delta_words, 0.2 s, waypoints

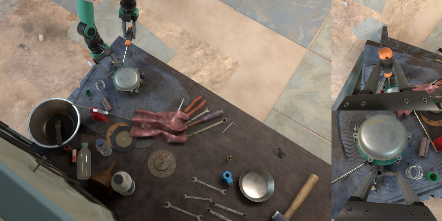R -267 1320 681, 29 91 -31, -74 0 -67, 60. L -188 1282 848, -6 93 -36, 98 0 -18, 33. Base. Camera 1351, -1 94 35, 100 1 0

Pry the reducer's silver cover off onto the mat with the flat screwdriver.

R right 0 tipaway 0 close 10 L right 10 up 2 near 18 tipaway 0 close 33 B500500500
